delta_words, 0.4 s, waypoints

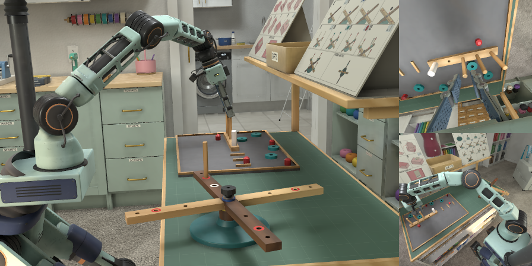R 100 324 1766, 34 94 4, -13 0 99, 28. Base. Camera 1204, -1 22 97, 100 4 0

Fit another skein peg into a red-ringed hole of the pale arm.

R down 20 close 1 B500500500
